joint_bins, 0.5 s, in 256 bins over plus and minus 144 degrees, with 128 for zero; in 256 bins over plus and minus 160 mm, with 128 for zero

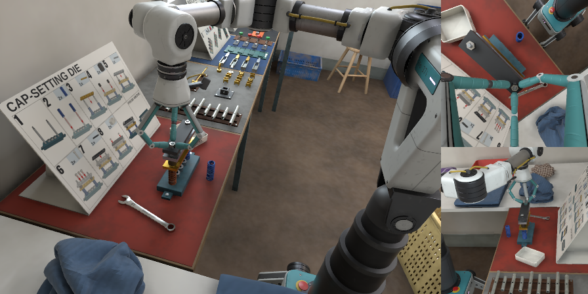R joints 92 22 -87 86 -92 92 138, 536 16 123, 0 0 -100, -28 96 0, 20, tips 0 -16 167, 14 8 168, -14 8 168. Torso joints 312. Base. Camera 313 574 597, 15 -79 -60, -96 -25 9

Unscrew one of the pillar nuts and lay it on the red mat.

128 128 128 128 128 128 128 15 128 132 129 124 126 128 132 126 128 128 128 128 128
